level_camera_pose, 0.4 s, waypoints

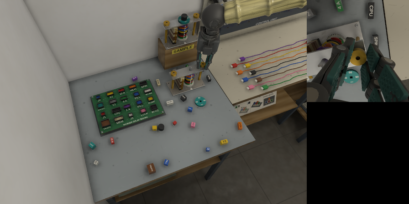R 204 734 673, 0 100 -1, 98 -1 -18, 22. Base. Camera 1679, -1 84 54, 100 2 0
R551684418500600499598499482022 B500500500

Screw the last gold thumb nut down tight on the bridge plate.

R551683418500600499552499414012
